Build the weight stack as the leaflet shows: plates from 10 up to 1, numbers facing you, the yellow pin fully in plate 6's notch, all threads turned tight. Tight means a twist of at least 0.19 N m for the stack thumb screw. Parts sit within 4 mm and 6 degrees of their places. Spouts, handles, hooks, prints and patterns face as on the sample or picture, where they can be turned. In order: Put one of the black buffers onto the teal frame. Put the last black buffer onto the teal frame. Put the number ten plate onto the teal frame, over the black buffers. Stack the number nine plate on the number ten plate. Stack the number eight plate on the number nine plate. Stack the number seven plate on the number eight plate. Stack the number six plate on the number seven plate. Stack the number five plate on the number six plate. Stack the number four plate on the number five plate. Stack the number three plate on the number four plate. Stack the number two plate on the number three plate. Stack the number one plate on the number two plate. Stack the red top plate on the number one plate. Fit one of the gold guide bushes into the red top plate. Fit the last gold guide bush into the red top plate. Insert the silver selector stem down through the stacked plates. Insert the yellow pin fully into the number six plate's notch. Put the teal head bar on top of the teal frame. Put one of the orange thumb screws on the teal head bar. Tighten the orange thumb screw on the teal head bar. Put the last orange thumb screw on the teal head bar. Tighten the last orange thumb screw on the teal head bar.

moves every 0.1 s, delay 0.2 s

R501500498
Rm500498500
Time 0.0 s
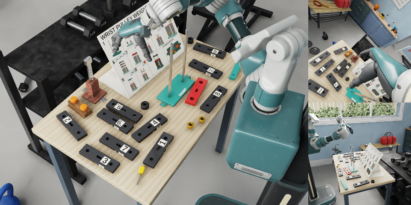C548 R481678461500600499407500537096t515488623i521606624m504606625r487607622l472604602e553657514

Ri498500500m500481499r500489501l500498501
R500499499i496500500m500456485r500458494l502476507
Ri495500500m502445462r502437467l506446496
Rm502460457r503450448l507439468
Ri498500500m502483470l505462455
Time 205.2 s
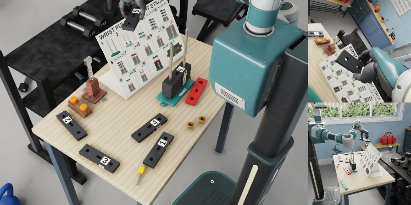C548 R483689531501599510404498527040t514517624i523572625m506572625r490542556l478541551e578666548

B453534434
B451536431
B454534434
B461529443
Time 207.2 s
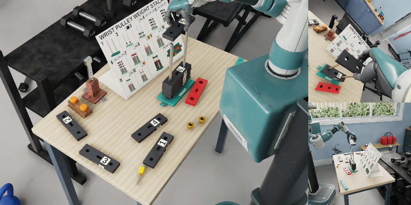C548 R521690514504599510416498554040t515517624i523572625m506572625r490542556l478541551e619667503

hold
hold
hold
hold
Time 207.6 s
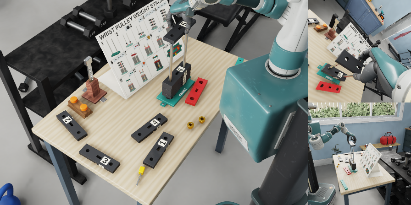C548 R521691514504599510416498554040t515517624i523572625m506572625r490542556l478541551e619668503

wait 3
R499496499
hold
hold
R500498498
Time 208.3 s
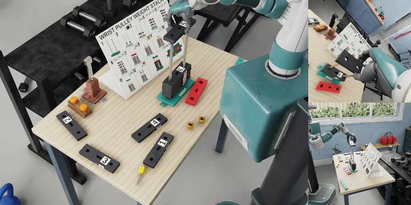C548 R521691515504599510416498554040t515517624i523572625m506572625r490542556l478541551e619668503

hold
R500502498
R500506497
R500509497
R500509497
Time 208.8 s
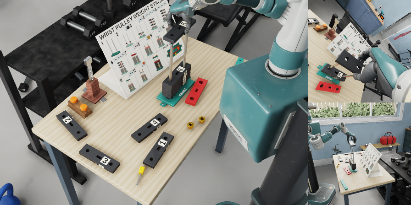C548 R521693514504599510416498555040t515517624i523572625m506572625r490542556l478541551e619669503

R500508497
R500506497
R499505498t502535490r500501500
R499505498
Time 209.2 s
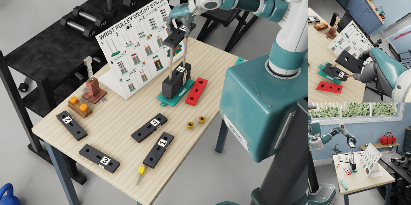C548 R521697514504599510416498554040t515517624i523572625m506572625r490542556l478541551e620671502

hold
R500499499
R500497499500500500500
hold
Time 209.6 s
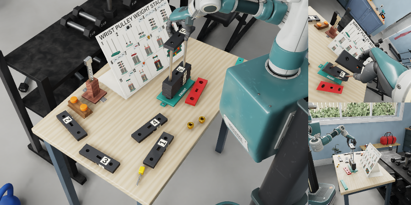C548 R521699514504599510416498554040t514517624i523572625m506572625r490543556l478541551e620672502

R499499498
R499508498
R499521498
R500534499
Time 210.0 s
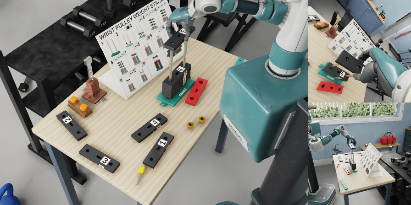C548 R521701514504599510416498554040t514517624i523572625m506572625r490543556l478541551e621673501

R500542499
R499545498e505520493
R499546498e504519493
R500546499e503520492
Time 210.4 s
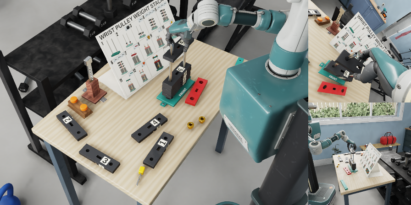C548 R521718514504599510416498555040t514517624i523572625m506572625r490543556l478541551e622681499

R500545498e502520491
R499538498e501517492
R499530498e500513494
R499520498e499509496
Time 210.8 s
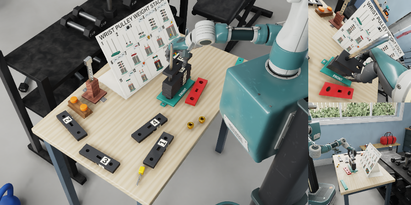C548 R521737514504599510416498555040t514517624i523572625m506572625r490543556l478541551e623689495

R500513498e500506497
R500505499e500502499
hold
hold
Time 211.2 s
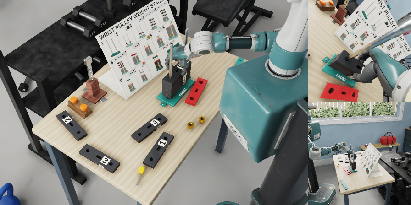C548 R521745514504599510416498555040t514517624i523572625m506572625r490543556l478541551e623693494

R499500499t502527494i499488498m500487496
Rt501509499i500496499m500496499
R500499498t500499500i500501500m500501500
Ri500501500m500501500
Rt500499500i500502500m500502500
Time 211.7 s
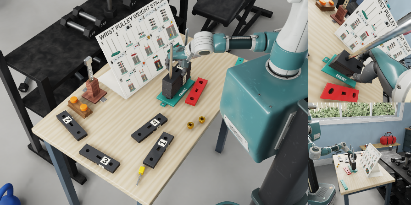C548 R521745514504599510416498555043t514516625i523573625m506573626r490543556l478541551e623693494

Rt500498500i500502500m500502500
Rt500495500i500506500m500505500r500499501l500499501
Rt501494500i500508500m500507500r500500503
Rt501497500i500505500r500499504l501498505
Rt501500500r500499503l501499504
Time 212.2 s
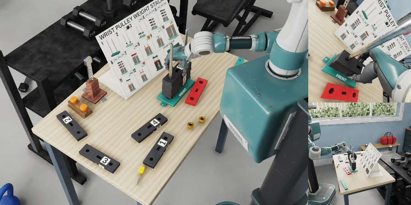C548 R521745514504599510416498554054t514511625i523580625m506579626r490542557l478541551e623693494

Rr500498506
Rl500500502
Rr500499505
Rr500500502l500500502
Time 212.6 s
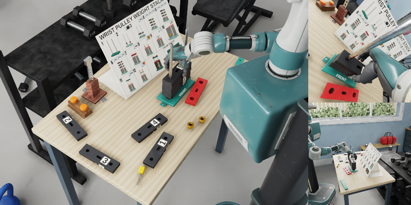C548 R521745514504599510416498555056t515511624i523582625m506582626r490540564l478540556e623693494

Rr500500501
Rl501500502
R500498499
R502488497
R507478494l500500501
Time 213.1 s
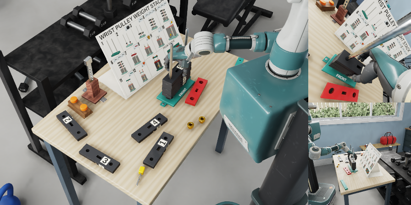C548 R521745514504599510416498555056t515511625i523582625m506582626r490540566l479539559e623692494

R520477485
R533482476
R537487467
R530489462500501500500e527495493
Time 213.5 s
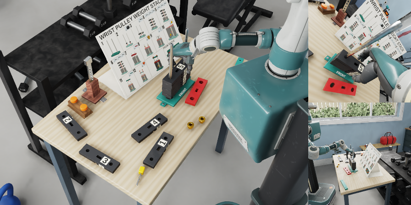C548 R531736507504599510416497555056t515511625i523582625m506582626r490540566l479539559e631689494

R509498456499503500500e503505496
R487506453499505500500
R470512454499505499500
R464514458500505500500
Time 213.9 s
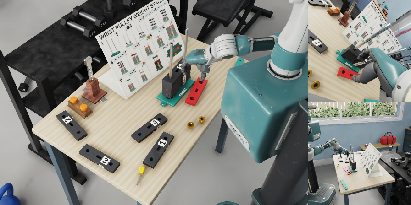C548 R533736489504599509419497559056t515511625i523582625m506582626r490540566l479539559e634692491

R461517464500505500500
R459518468500504500500e449522490
R456519472500504500500e449519488
R455520474500504501500e450518484
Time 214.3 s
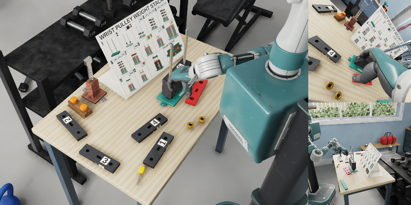C548 R519742476504600509423498563056t515511625i523582625m506582626r490540566l479539559e612704488

R456522474500505501500e453517480
R459523475500505501500e456515478
R465520477500504501500e464512479
R474516481500503501500
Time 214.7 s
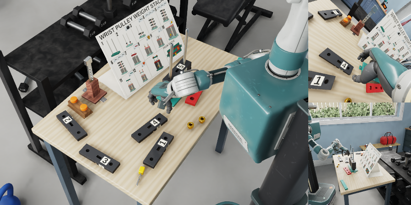C548 R500751466504600508427497569056t515511625i523582625m506582626r490540566l479539559e592711480

R486508489
hold
R500500499500500500500
hold
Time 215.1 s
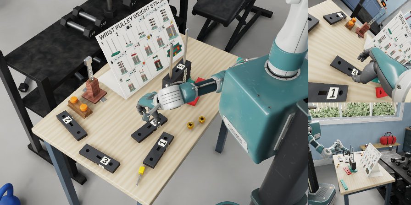C548 R493755461504600508429497571056t515511625i523582625m506582626r490540566l479539559e585713475

hold
hold
R500513499
R501527499
R501532499
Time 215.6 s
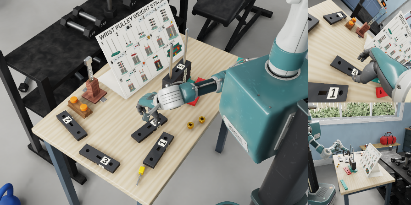C548 R493756461504600508429497571056t515511625i523582625m506582626r490540566l479539559e585714475

R500527500
R500522499e501503496
R500517499
R500510499
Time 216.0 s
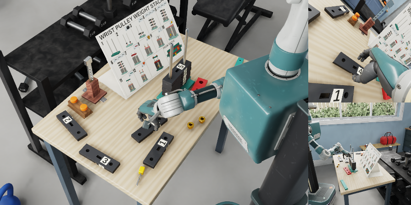C548 R493768461504600508429498571056t515511625i523582625m506582626r490540566l479539559e587717472

hold
hold
Rt500503500i500497500m500497500
Rt500505500i500495500m500495500
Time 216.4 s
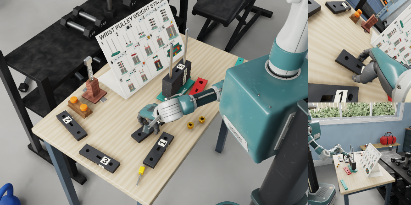C548 R493772461504600508429497571056t515511624i523582625m506582626r490540566l479539559e587717471

Ri500495500m500495500
Rt500505500i500495500m500494500
Rt500504500i500495500m500494500
Rt500505500i500501500m500499500
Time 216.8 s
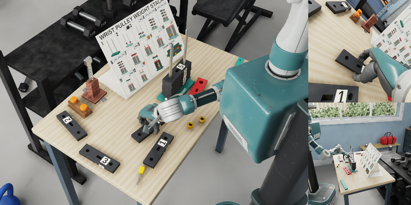C548 R493772461504600508429497571048t515514625i523577625m506577626r490540566l479539559e587717471

Ri500502500m500501499
Rt501505500i500497500m500496499
Rt502518496i499489498m500489497r500500498l500500498
Rt503530492i499483497m500483495r500500497
Rt503534490i499483496m499483494r500500497l501500497
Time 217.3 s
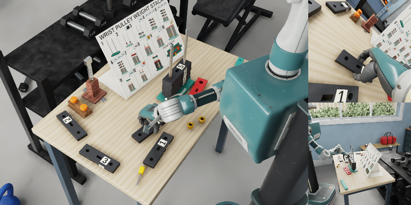C548 R493772461504600508429498571043t515517625i523575626m506575625r490540566l479539559e587717471

Rt503535489i499483496m499482494r500500497
Ri498483496r500500497l501501498
Rr500500497l500500498
Rr500500497l500500498
R500498499
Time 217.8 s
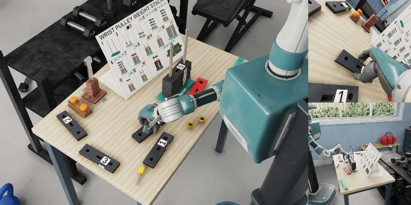C548 R493772461504600508429498571040t515518624i524573625m506573625r490540561l479540555e587717471

R500490499r500501497l500501498
R499478499
R498463500
R498452501m500481494r499501499l500501498e494486513
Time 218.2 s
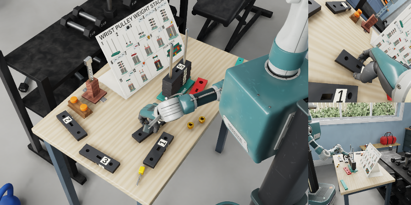C548 R494768461504600508429498571040t515519624i523574625m506573625r490541557l479541553e587717472

R495449510500499500500e492481517
R491449520500498500500e491478519
R490451527500497499500r500502499e492476519
R490452529501497499500e493474519
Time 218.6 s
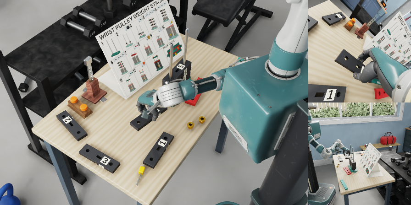C548 R491747467504600508428497569040t515518624i524573625m507573626r490542556l478541551e584710478

R491453530501497500500e495474519
R492452530500497500500e496474518
R495452530500497500500e498473517
R498452531501497500500e500473516
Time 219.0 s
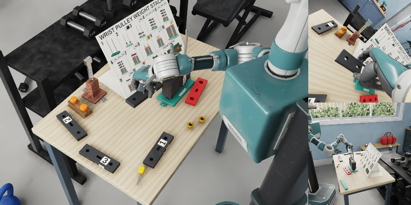C548 R488730478504600508425498566040t515518624i524573625m507573626r490543556l478541551e582700486

R502454531501497500500e504474516
R505454531500497500500e506474516
R509455532500497500500e510474516
R514455532501497500500e513475515
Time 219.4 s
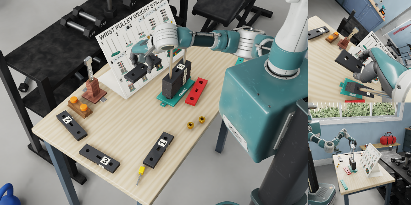C548 R488711491504600509422498563040t515518624i524573625m507573626r490543556l478541551e583689492

R521458530501497500500e519479514
R528462528501497500500e525482513
R537469525500497499500e532488511
R543475521500497499500e538492509
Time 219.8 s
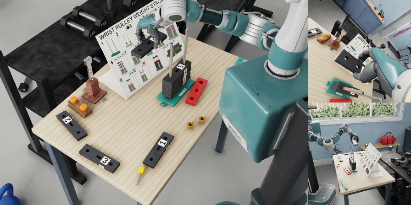C548 R498693506503599510419497559040t515518624i524573625m507573626r490543556l478541551e591680498

R547483516e544495507
R546490512501498500500e543499503
R535500507e536503500
R521508503e525505498
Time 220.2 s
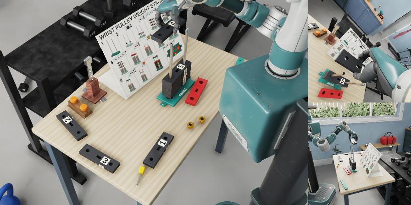C548 R516688513503599510417497556040t515518624i524573625m507573626r490543556l478541551e608678501

R508507499
R501502498
Rm498481492
hold
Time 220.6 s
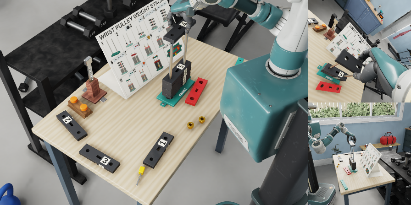C548 R521691514503599511417497556040t515518624i524573625m507573626r490543556l478541551e615679500

hold
R500503498500500499500
R500509498
R500512498500499499500
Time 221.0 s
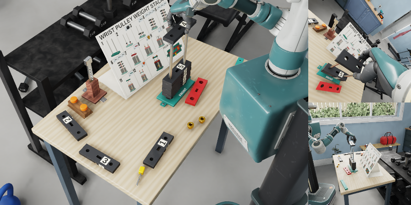C548 R521692514504599510417497556040t515518624i523573625m505573625r490543556l478541551e615680500

R500510498
R499509498
R499507498
R499504498
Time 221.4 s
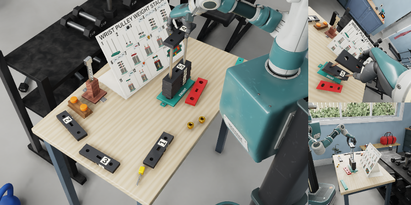C548 R522697514505599510416498555040t515518624i523573625m505573625r490543556l478541551e616682499

Rt501534490
hold
hold
R500507498
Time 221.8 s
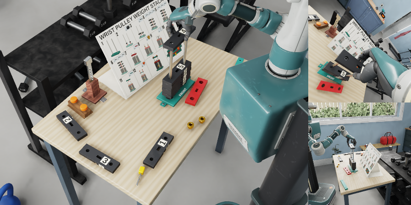C548 R521699514505599510417498555040t515518624i523573625m505573625r490543556l478541551e616683499

R500519498
R500532499
R499538499
R500543498
